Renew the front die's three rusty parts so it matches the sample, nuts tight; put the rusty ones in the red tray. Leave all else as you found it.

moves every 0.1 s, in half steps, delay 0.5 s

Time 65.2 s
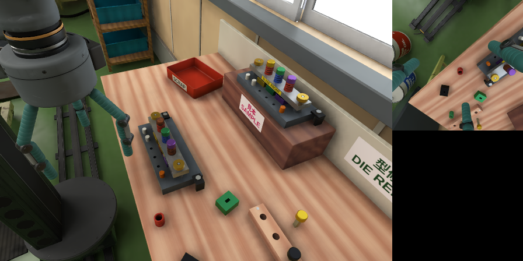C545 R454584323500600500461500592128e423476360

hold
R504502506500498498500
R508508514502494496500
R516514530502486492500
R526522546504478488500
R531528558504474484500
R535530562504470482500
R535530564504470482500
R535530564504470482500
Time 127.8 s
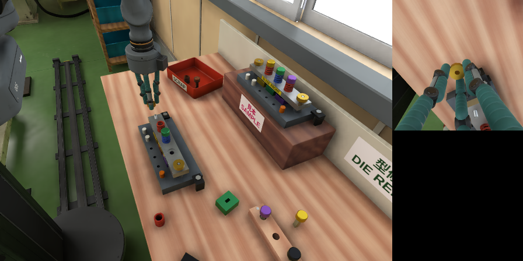C545 R462631417499600500585501553028e444502411

hold
hold
R500504500500500500516
R500502500
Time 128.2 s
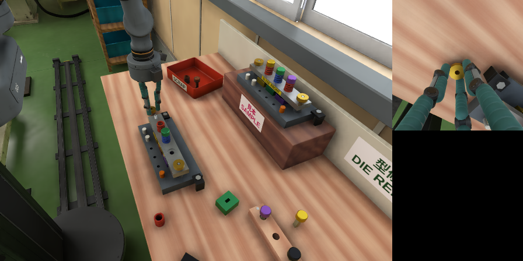C545 R462639419500600499598500520028e445509413

hold
hold
hold
hold
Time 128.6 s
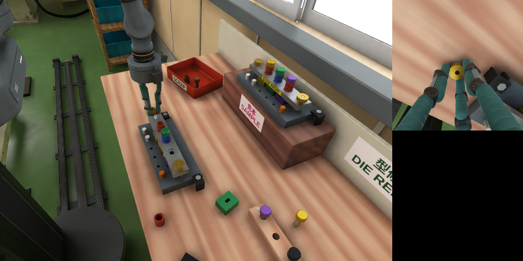C545 R462640419500600499598500519028e445510413

hold
hold
R500484500
R500468498500502500500
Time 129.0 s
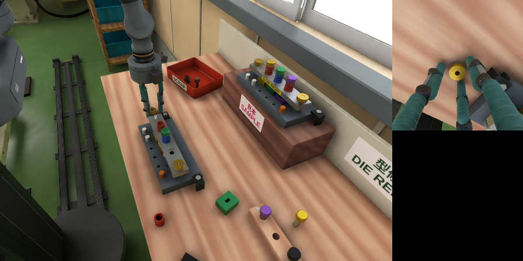C545 R462640419500600499598500519044e445510413

R504446486500510500500
R510430472500520500500
R521430448500538500500
R529440426500554500500
R535454412500564502500
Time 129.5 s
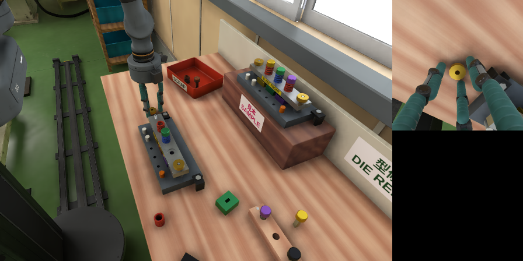C545 R462639419500600499598500519044e445509413

R537462408500566502500
R539466408500566500500
R537466408500568500500
R535468408500568500500
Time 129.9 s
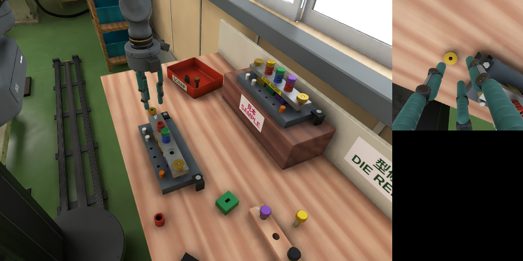C545 R464626413501600500600499504044e441498407

R537468408498566500500
R537468408498566500500
R537468408500568500500
R535470408500568500500
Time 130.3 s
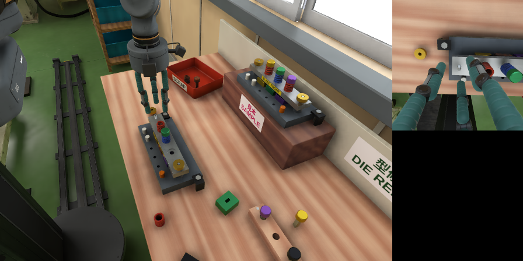C545 R472616394500600500590500457044e443491393

R537478408498566500500
R535500414498562500500
R531524424500556500500
R523548448500538500500
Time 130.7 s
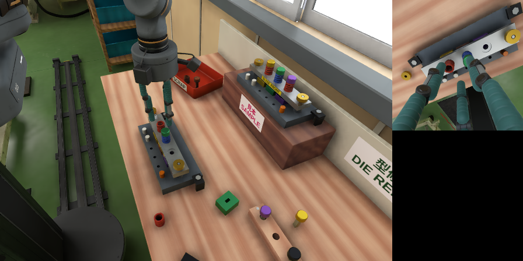C545 R479609374500600500558500419044e445488381

R512560470500522500500
R504548490498508498500
R500530498498502498500
R500514502
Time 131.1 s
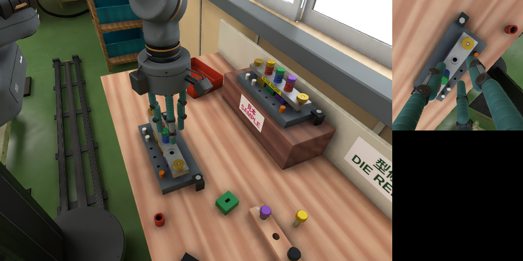C545 R488606353500600500507500400044e451491366

hold
hold
R500500500
R500502500
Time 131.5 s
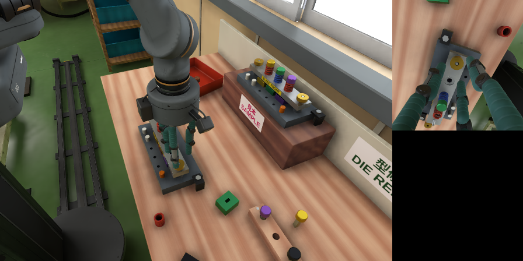C545 R490616347499600500492500400044e456497362

R500512500
R500522500
R500526502500498500500
R502522502
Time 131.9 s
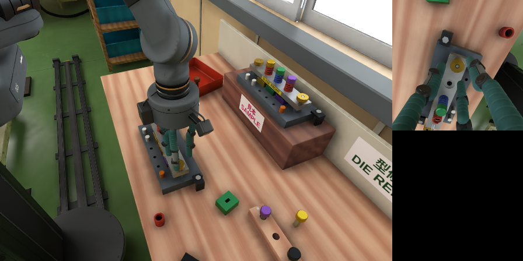C545 R490618347500600500492500400044e456498362

R500516500e502518500
R500512500500500500477
R500508500
hold
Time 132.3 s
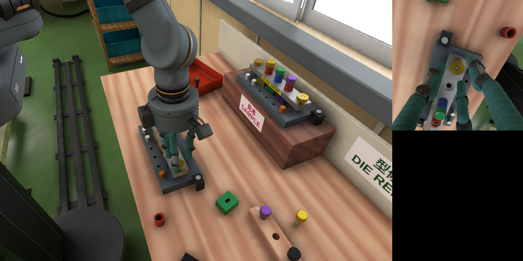C545 R490621347500600500493500400044e457500362

R500502500
hold
hold
hold
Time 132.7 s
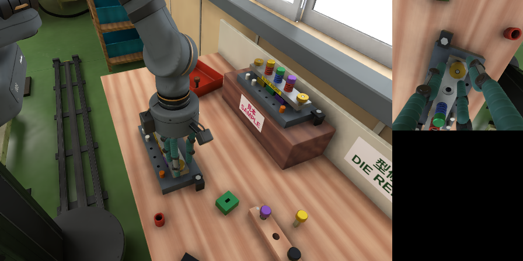C545 R490624348500600500493500400041e458503362

R498500500500500500492
hold
hold
R498500500500462500500
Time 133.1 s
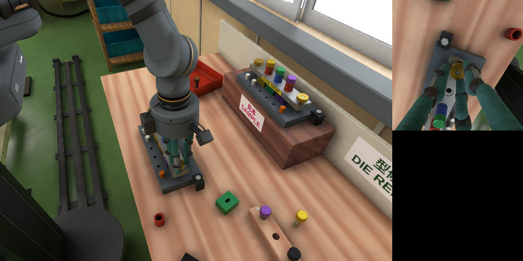C545 R490625347500600500493500400028e458503362

R498500500500424500500
R500500500500400502500
R500500500500390502500
R500500500500388500500
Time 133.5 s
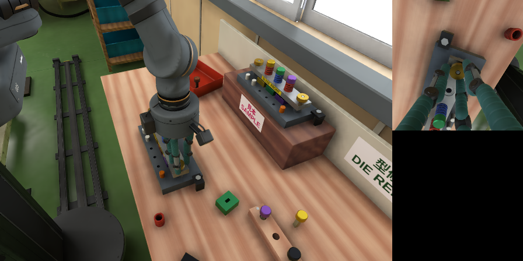C545 R490625347500600500493500400027e458503362

R500500500500386500500
R500500500500386500500
R500500500500388500500
R500500500500388500500
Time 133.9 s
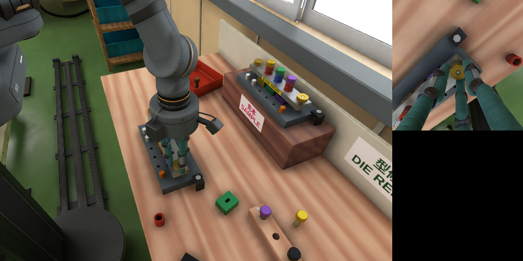C545 R490625348500600500548500412027e459503361

R500500500500386500500
R500500500500388500500
R502500500500388500500
R502500500500388500500
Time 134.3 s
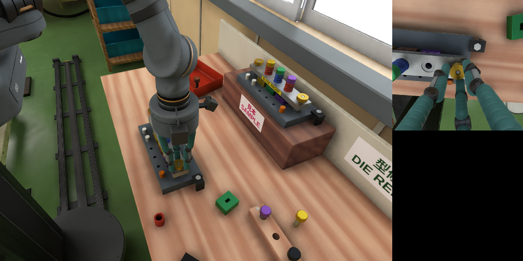C545 R490624348500600500597500477027e461501360

R502500500500388500500e500498500
R502500500498386500500
R502500500498386500500
R502500502500388500500
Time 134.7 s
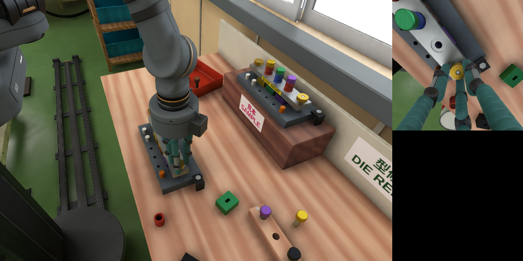C545 R490624347500600500582500557027e462500359

R500500502500388500500
R500500502500388500500
R500500502500386500500
R500500502500388500500
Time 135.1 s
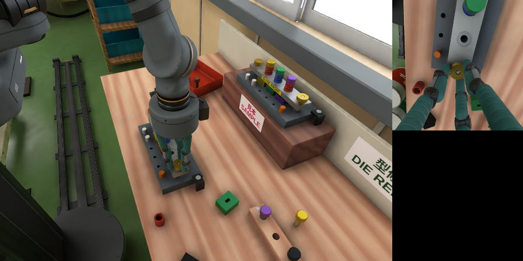C545 R490624347500600500513500599027e463499358

R500500502500388500500
R500500502500386500500
R500500502498388500500
R500500502498396500500
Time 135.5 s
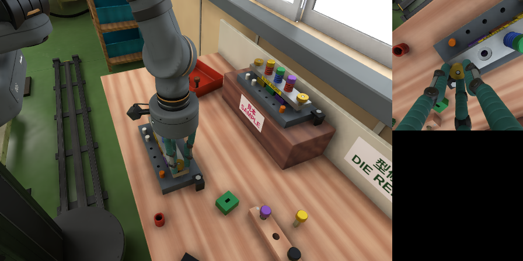C545 R490624347500600500435500576027e465498357

R500500502500408500500
R500500502500444500500
hold
hold
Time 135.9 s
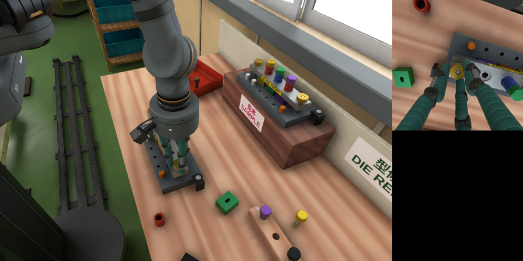C545 R490624347500600500400500503027e467497355

hold
R500500500500502500510
R500500500500510500500
R500500500500538500500
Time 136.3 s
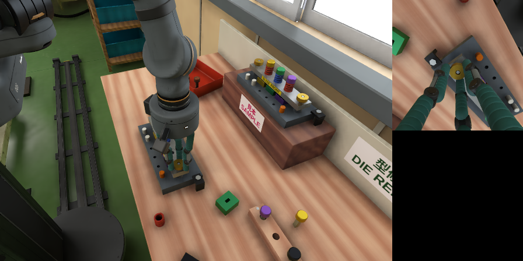C545 R490624347500600500413500451027e469496354

R500500500500570500500
R500500500500594500500
R500500500500606500500e490508508
R500500500500612500500
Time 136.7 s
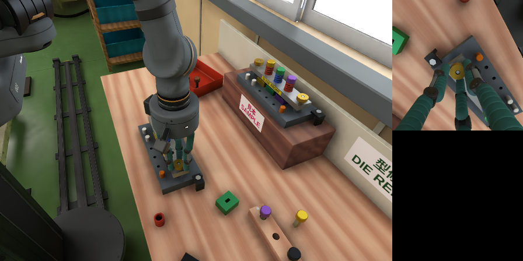C545 R490624347500600500412500452031e469496354

R498500500500612500500
R498500500500612500500
R500500498500612500500
R502500500500614500500
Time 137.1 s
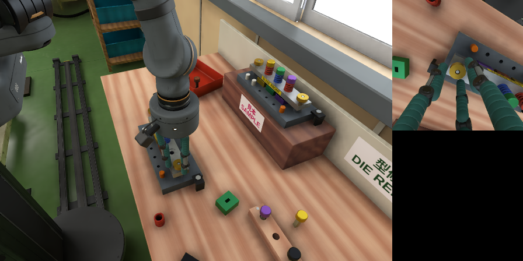C545 R490624347500600500400500505038e468496355

R500500500500612500500
R500500500500612500500
R500500500500612500500e488508508
R500500500500612498500
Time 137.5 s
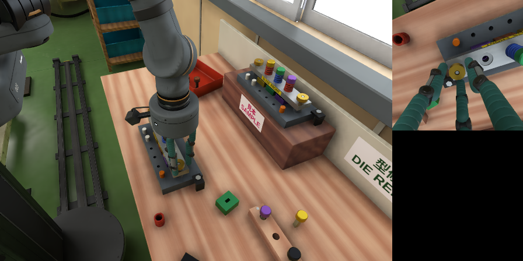C545 R490624347500600500436500577038e466497357

R500500500500614498500
R500500500500612500500
R500500500500612500500
R500500500500612500500
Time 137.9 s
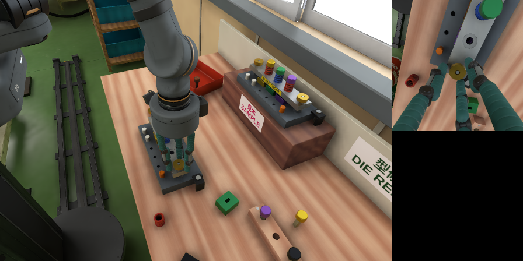C545 R490624347499600500514500599038e465499358

R500500500500612500500
R500500500500612500500
R500500500500612500500
R500500500500614500500
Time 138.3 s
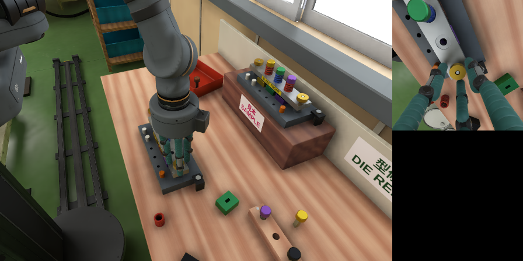C545 R490624347500600500583500556038e462500359

R500500500500612500500e486508508
R500500500500612500500
R500500500498612500500
R500500500498600500500
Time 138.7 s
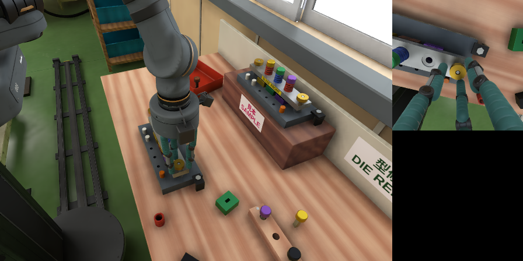C545 R490624348499600500597501476038e461501360

R500500500500586500485
R500500500500554500500
R500500500500524500500
hold
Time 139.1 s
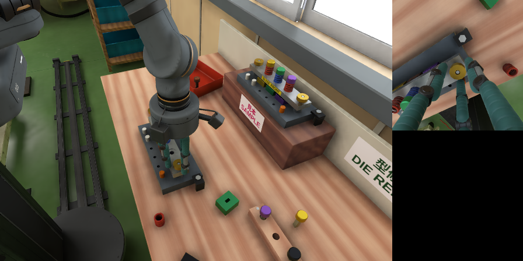C545 R490624347500600500548500412038e459503361

R500500500500492500500
R500500500500460500500
R500500500500426500494
R500500500500402500500
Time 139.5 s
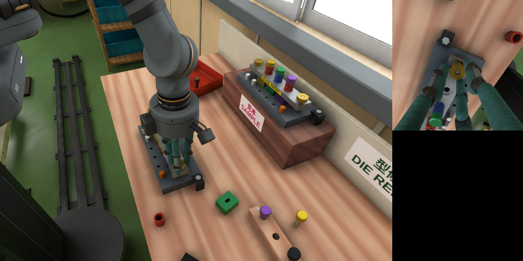C545 R490624347499600500497500400028e458503361

R500500500500392500500
R500500500500388500500
R500500500500388500500
R500500502500388500500
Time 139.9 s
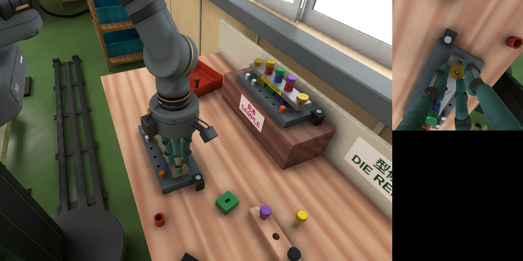C545 R490624347499600500516500401028e458503361

R500500502500386500500
R500500502500388500500
R500500502500388500500
R500500502500386500500
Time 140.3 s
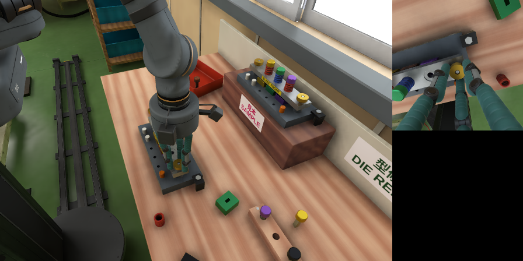C545 R490624347500600500582500442028e460502360

R500500502500386500500e504498498
R500500502500388500500
R500500502500388500500
R500500502500386500500
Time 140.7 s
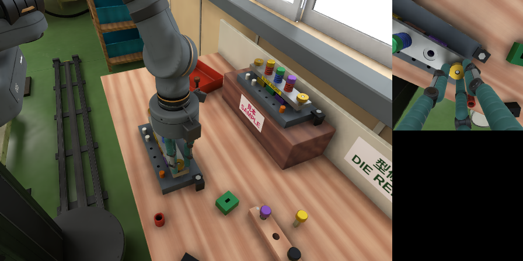C545 R490624347500600500598500522028e461500359

R498500502500386500500
R498500500498386500500
R498500500498386500500
R498500500500388500500
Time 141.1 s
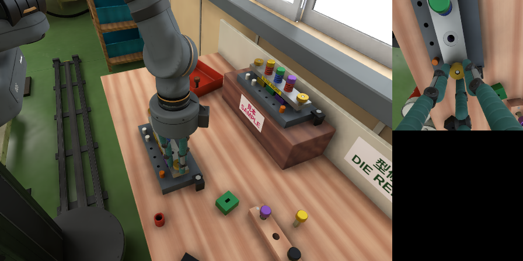C545 R490624347500600500549500587028e463500359

R498500500500386502500
R500500500500388502500
R500500500500388502500
R500500500498388500500e504500500
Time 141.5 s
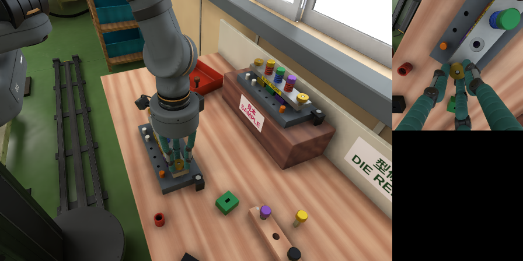C545 R490624347500600500468500595028e465498358

R500500500498388500500
R500500500498394500500
R500500500500410500500
R500500500500448500500
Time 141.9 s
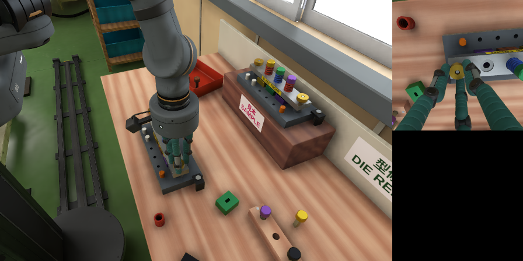C545 R490624347500600500408500540028e467497356

R500500500500480500500
hold
hold
R500500500500504500510
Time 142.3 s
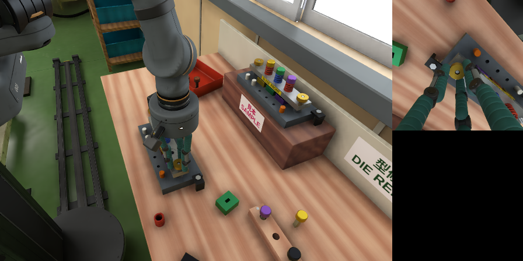C545 R490624347500600500407500463028e468496355

R500500500500510500500
R502500500500538500500
R500500500500570500500
R500500500500594500500
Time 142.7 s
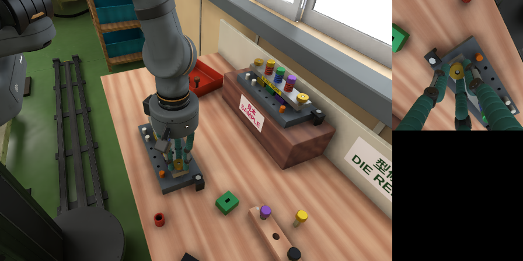C545 R490624347500600500414500448028e469496355

R500500500500608500500
R500500500500612500500
R500500500500612500500
R500500500500612500500e484508512
